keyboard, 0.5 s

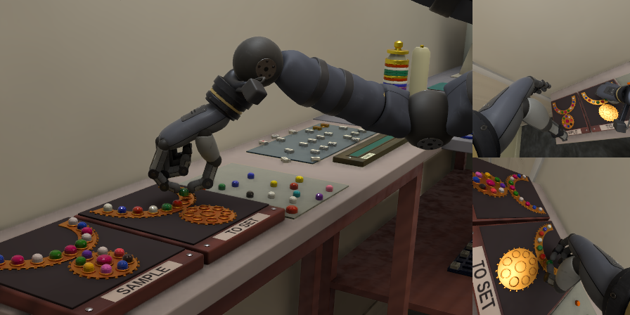R -67 325 1027, 0 100 0, -99 0 -12, 2, tips 18 33 107, 18 58 108, 6 43 67, -9 41 61, -21 40 54. L -75 -6 886, 0 100 0, 95 0 -31, 96, tips 15 12 123, 21 -106 124, 4 -106 125, -13 -107 122, -28 -104 102. Camera 360, 1 25 97, 100 -4 0

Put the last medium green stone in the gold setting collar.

R> f16 w1 x2 thumb 0 2 0 index 0 -3 -1 middle 0 1 -3 ring -1 2 -4 little 0 1 -2
